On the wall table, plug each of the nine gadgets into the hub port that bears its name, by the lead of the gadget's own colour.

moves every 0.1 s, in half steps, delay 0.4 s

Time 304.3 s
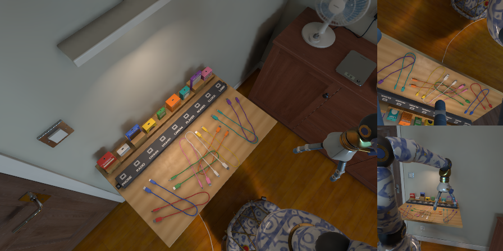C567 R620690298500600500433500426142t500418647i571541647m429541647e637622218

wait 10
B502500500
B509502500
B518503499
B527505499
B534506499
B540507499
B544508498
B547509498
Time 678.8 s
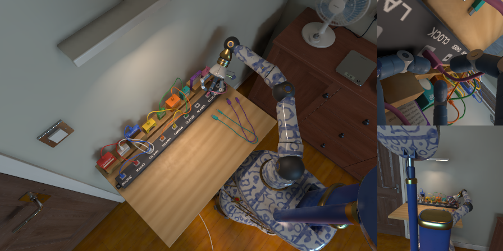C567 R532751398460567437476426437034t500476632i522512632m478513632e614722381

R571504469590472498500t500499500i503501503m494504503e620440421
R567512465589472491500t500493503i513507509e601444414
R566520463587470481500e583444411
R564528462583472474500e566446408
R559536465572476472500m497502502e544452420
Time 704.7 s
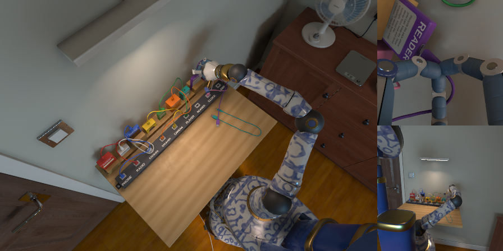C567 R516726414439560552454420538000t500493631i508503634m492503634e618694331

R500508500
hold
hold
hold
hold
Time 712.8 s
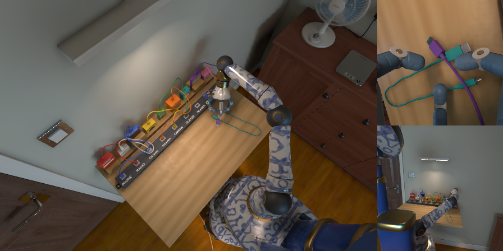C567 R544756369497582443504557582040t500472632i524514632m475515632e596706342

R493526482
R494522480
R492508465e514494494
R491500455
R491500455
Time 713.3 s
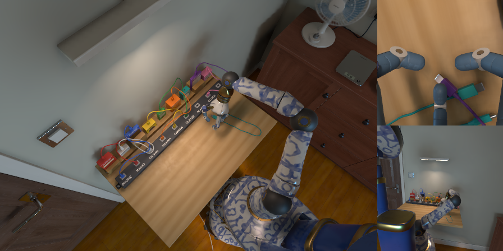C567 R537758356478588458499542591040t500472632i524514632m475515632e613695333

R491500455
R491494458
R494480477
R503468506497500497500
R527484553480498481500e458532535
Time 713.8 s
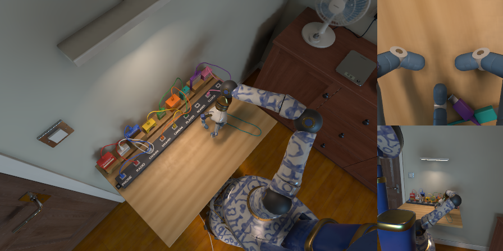C567 R534760345478588458499542591040t500472632i524514632m475515632e617692330

R544508587465496464500e422570567
R534516569471496469500
R513508524490498485500
hold
hold
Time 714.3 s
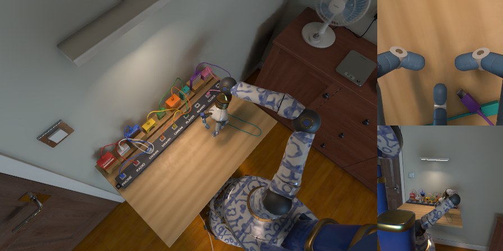C567 R539757352489584447504553584040t500472632i524514632m475515632e609697335

R486496512519504521500
R475492520535508539500
R482502516529508531500
R493518507e527504495
R497520503
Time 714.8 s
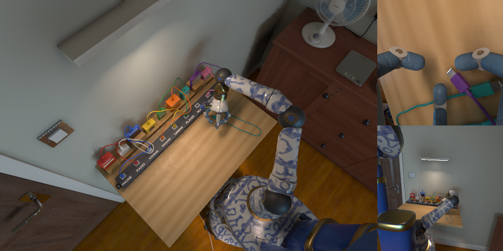C567 R539758356490584447505554584040t500472632i524514632m475515632e607698336

R501510501
R500504500m501500501
R498504496
R495502482m500501502
R492502465
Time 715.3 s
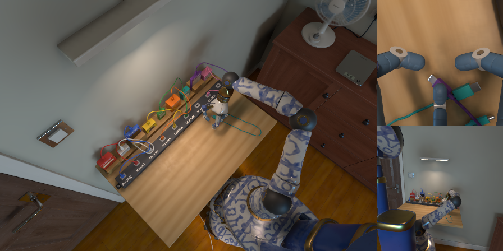C567 R536760358477588458502543590040t500472632i524514632m476514631e614697334

R491502455
R489500454m499501501
R489498454
R491498458m500500499
R495494473e508496494
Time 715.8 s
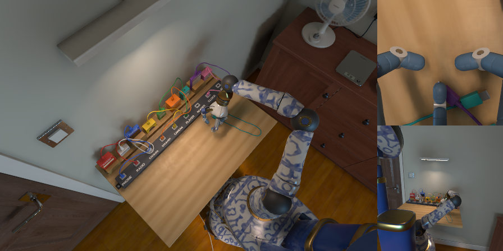C567 R535761353477588459502543590039t500472632i524514632m476514633e615695333

R498486490e506500497
R500478500
R503474508497498497500
R526490545480498481500
R547510578465496464500
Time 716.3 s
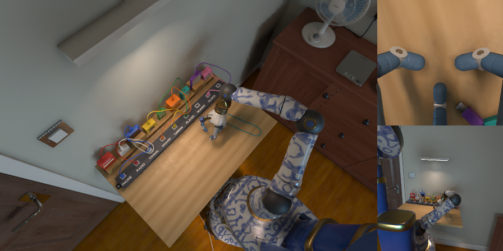C567 R533759344477588459502543590040t500472632i524514632m476514632e617691329

R535516562471496469500
R515508522
hold
hold
Ri492495503m508495503
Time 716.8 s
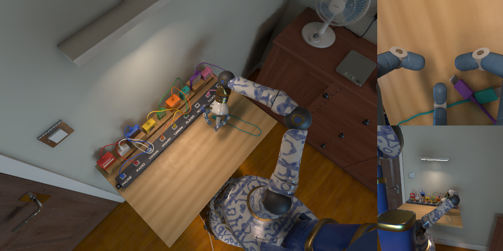C567 R540758355492582443509557582040t500472632i524514632m476514632e606699337

hold
Ri492495503m508495503
Ri491495502m509495502
Ri491495502m509495502
Ri491495501m509495501
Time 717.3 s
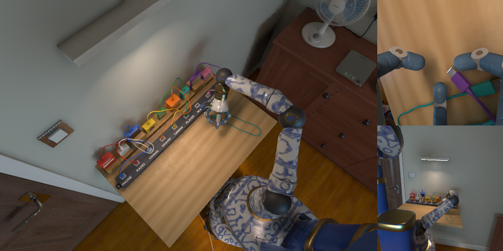C567 R541758355494582443509557581033t500472632i520511635m480511635e605699337

Ri491495501m509495501
Ri495498502m505497502
Ri499499503m502499503
Ri501501504m499501504
Ri503502505m497502505
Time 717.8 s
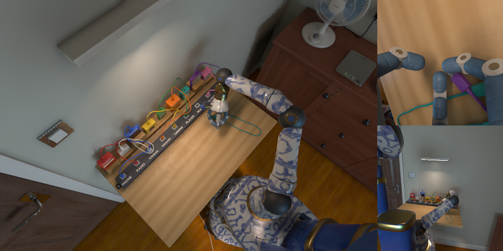C567 R541758355494582443509557581015t500472632i508504638m492505638e605699337

Ri503502505m496502505
R500498503503500500500i503502504m497502504
R503494523511500500500e500498500
R509488542521500498500i501501501m499501501
R512484553525500497500
R512486551525500497500
R506504534517500497500
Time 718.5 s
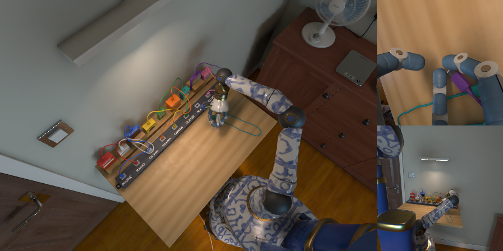C567 R541758355494583444509556582019t500472633i511506646m489506646e605699337

R502522513
R500522500
R500510497
R500504489
R498504482
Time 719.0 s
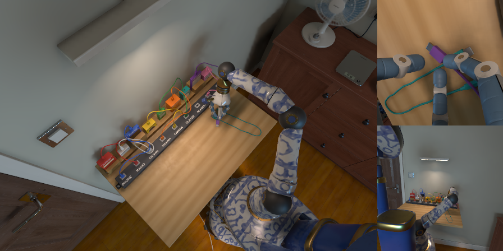C567 R543757367496591460510540591020t500472633i511507646m488507647e604696335

R498504479
R497508483e513500498
R500510483
R500508480
R495504473
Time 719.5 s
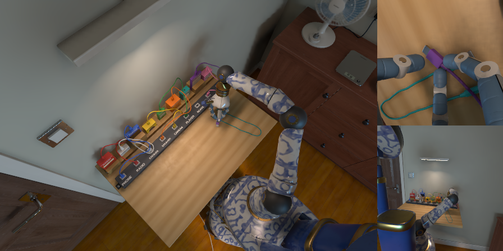C567 R543759364497592460510540591020t500472633i511507646m488507647e605695335

R495502465
R496500460
R498498462i501501501
R498484479m500501501
R500470494
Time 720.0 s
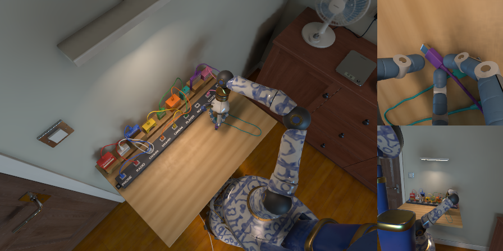C567 R542761359497592460510540591020t500472633i512507646m488507646e607694334

R500476503i499500500
Rm500499499
Rm500499499
hold
R500500500496500502500t500506500i504502493m496502493
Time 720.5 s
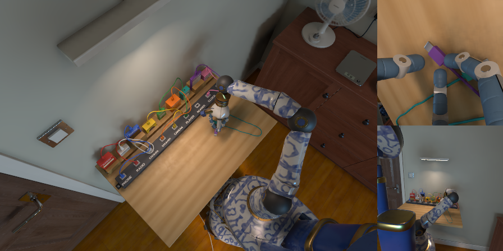C567 R542758353496592460510540591022t500472633i512507647m488508647e609689330

R502504510477500503500t500501500i515508488m486508489e496542530
R505506518462500505500e487568548
R505508515470498505500t500497500i510506491m490506492
R502504504487498502500
hold
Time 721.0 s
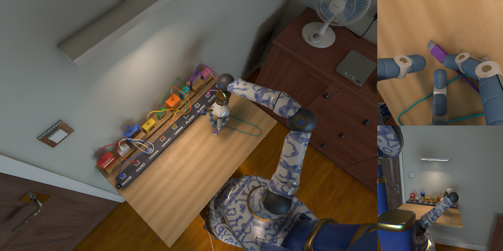C567 R542757353495589454510546588022t500475633i514508641m486508641e608693332

Rt500499500
hold
hold
R491502478510512498500
R485508458520520497500
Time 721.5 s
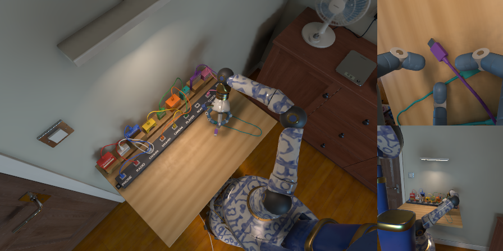C567 R542758355494582443508558581039t500472633i524514632m476514633e607699337

R491520463516516498500
R497530486506506500500
R500522500
R500506503
R505500515e500512508
R505500530e497518511
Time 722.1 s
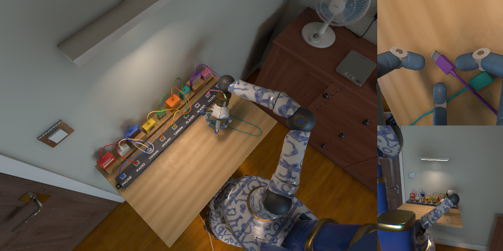C567 R540761349490587451517550585040t500472633i524514632m476514633e610693332

R506500537e493518513
R506498534
R505482518
R500466503500500500500
R500468497492500500500
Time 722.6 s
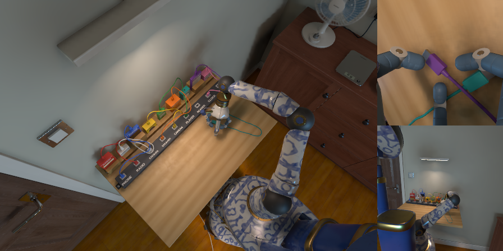C567 R541763353490587451517550585040t500472633i524514632m476514633e610696334

R500484503483500503500
R502496504486500503500
R500498500
hold
hold
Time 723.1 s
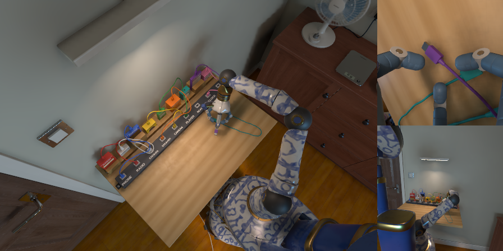C567 R542758356490586449517552584040t500472633i524514632m476514633e608696334

R497510486508512497500t500504500i498498501m503498500
R494518472515522495500t500506500i496497501m505497500
R497520475513518495500i496497500e528474477
R498518490506508500500t500504500i495497500m505497500
R499518501t500503500i495497500m505497500
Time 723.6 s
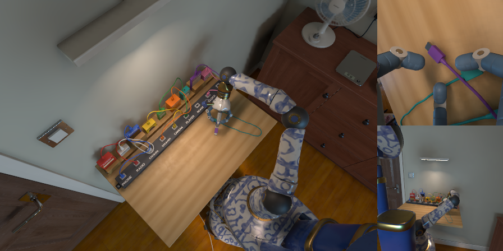C567 R541758356489582445517557581039t500472633i524514632m476514633e609697335

R500514500500500500500t500503500i495497500m505497500
R500514500t500503500i495497500m505497500
R500512503t500504500i495497500m505497500
R502510504t500504500i495497500m505497500
R502506504t500505500i495498500m505497500
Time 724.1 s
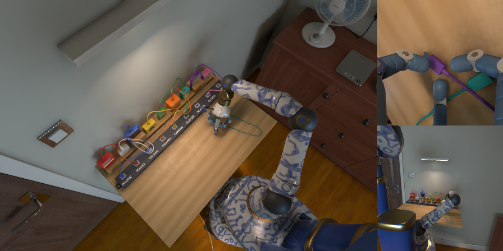C567 R541763353485587452527550582025t500479633i518510633m483510633e612694333

Rt500500499i495498500m503499500
R500506503i495498500m500501500
R500506503t500501499i499501499m502501499
R502506504t500505498i495499497m506499497
Ri497500497
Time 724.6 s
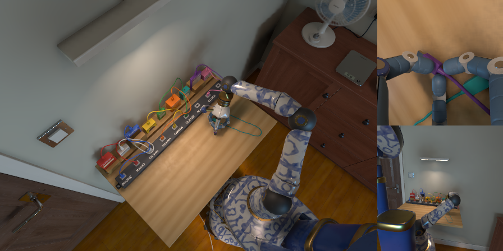C567 R541765353485587452527550582011t500484633i511505633m489505633e612695333

hold
Ri496500497m505500497
Rt500502500i495499497m506499497
R500496500t500502499i494499496m506499496
R500484500m507498496
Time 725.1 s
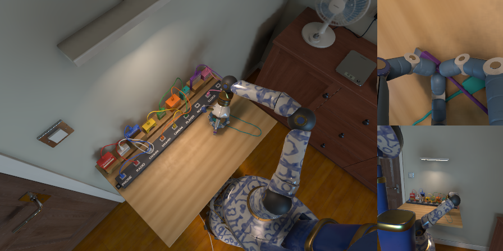C567 R541765354485587452527550583005t500487631i509503632m491503632e612695333

R500470500t500504499i493498495m508497495
R500462500i492497495m509497495
R501456501t500504499i491497494m509497494
R500456500t500504499i490496494m510496493e498490493
R500472500t500504498i489496492m511496492
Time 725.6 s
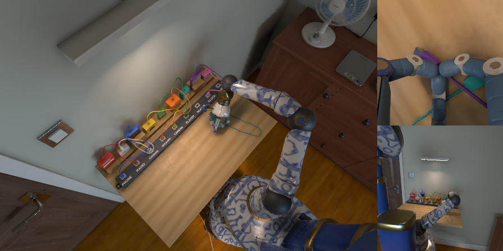C567 R541762354485587452527550582003t500490629i508503631m492503631e612694333

R500490500t500504498i488495492m512495492
Rt500505498i487495491m513495491
Rt500506497i486495490m514494490
Ri485494489m515494489
R500498500501500501500t500507496i484493488m516493488
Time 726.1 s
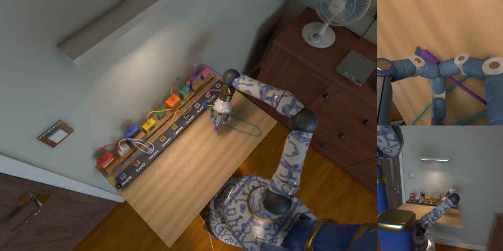C567 R541754354485587452527550582001t500491629i508502632m492502632e611692331

R496480504514500505500t500508495i484493487m517493487
R492462509530498512500t500509494i483493486m517492485
R483454517556496523500i482492485m518492485
R476456525577490530500t500510493i481492484m519492483e552430406
R474460527590482531500e552434397
